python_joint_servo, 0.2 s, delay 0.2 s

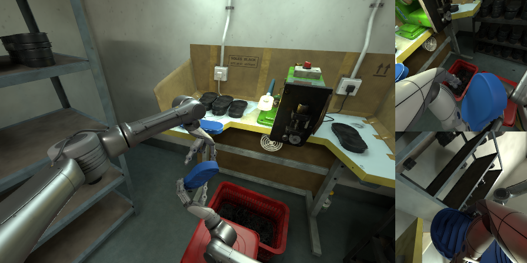R joints 26 16 -60 72 40 50 -95, 667 23 684, 92 11 37, -26 89 38, 104, tips 9 -10 132, 26 112 135, 7 109 136, -11 108 132. L joints 77 24 -60 71 89 -82 3, 680 -12 792, -40 20 -90, -43 82 37, 104, tips 9 10 133, 25 -113 135, 7 -112 136, -11 -43 71. Torso joints 559. Base. Head 0 32. Camera 146 0 1279, 84 0 -54, 0 -100 0
right.servo_j([0.448, 0.278, -1.054, 1.263, 0.703, 0.874, -1.654])
right.gripper.move(0.104)
right.move_thumb(0.009, -0.010, 0.132)
right.move_index(0.026, 0.112, 0.135)
right.move_middle(0.007, 0.109, 0.136)
right.move_ring(-0.011, 0.108, 0.132)
left.servo_j([1.337, 0.423, -1.046, 1.232, 1.560, -1.424, 0.050])
left.gripper.move(0.104)
left.move_thumb(0.009, 0.010, 0.133)
left.move_index(0.025, -0.113, 0.135)
left.move_middle(0.007, -0.112, 0.136)
left.move_ring(-0.011, -0.043, 0.071)
torso.move(0.559)
base.move(0.000, 0.000, 0.000)
head.move(0.000, 0.562)

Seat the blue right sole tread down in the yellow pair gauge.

right.servo_j([0.447, 0.279, -1.053, 1.266, 0.703, 0.871, -1.655])
right.gripper.move(0.089)
right.move_thumb(0.006, 0.035, 0.133)
right.move_index(0.024, 0.094, 0.139)
right.move_middle(0.007, 0.092, 0.136)
right.move_ring(-0.010, 0.100, 0.133)
left.servo_j([1.327, 0.431, -1.048, 1.258, 1.554, -1.419, 0.065])
left.move_middle(0.007, -0.113, 0.136)
